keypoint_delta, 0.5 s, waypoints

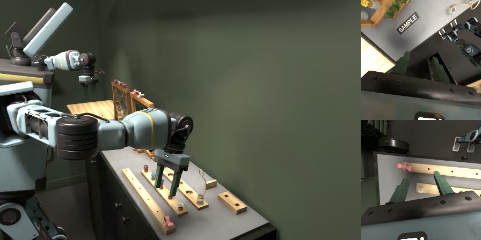R -46 479 763, -20 95 -23, -73 1 68, 60. L -514 366 1542, 0 100 -2, -35 -2 -94, 51. Base. Camera 602, 0 31 95, 100 -1 0

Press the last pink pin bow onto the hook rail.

R535532425449500509511500550 L500500500 B500500500
